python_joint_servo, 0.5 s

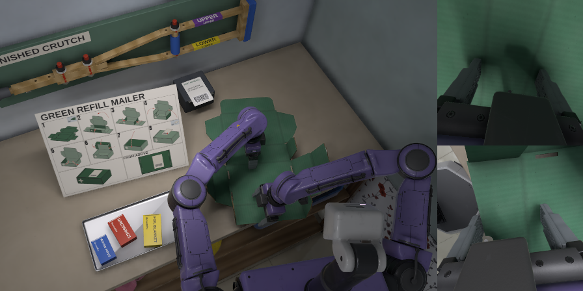R joints 119 24 63 122 -65 -61 19, 379 12 828, 13 22 -97, 99 -1 13, 87. L joints 95 8 78 59 -48 -94 -15, 590 -5 816, -1 -10 -99, -100 5 0, 85. Torso joints 625. Base. Camera -110 333 2110, 50 -16 -85, -19 -98 7
right.servo_j([2.084, 0.411, 1.099, 2.130, -1.134, -1.066, 0.332])
right.gripper.move(0.087)
left.servo_j([1.654, 0.134, 1.366, 1.037, -0.834, -1.641, -0.259])
left.gripper.move(0.085)
torso.move(0.625)
base.move(0.000, 0.000, 0.000)

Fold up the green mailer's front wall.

right.servo_j([2.245, 0.276, 1.102, 2.016, -1.035, -1.253, 0.441])
right.gripper.move(0.086)
left.servo_j([1.637, 0.136, 1.362, 1.040, -0.853, -1.618, -0.270])
left.gripper.move(0.086)
